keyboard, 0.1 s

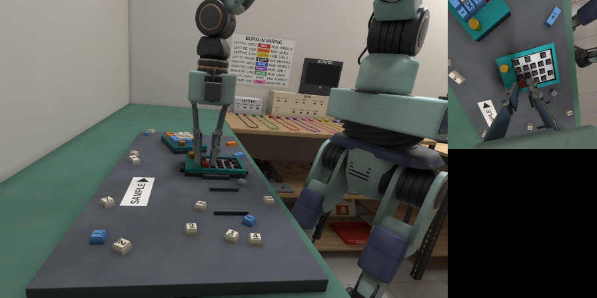R -23 187 558, 0 100 0, 99 0 14, 20. Camera 253, 3 29 96, 100 -10 0

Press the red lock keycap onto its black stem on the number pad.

> z8
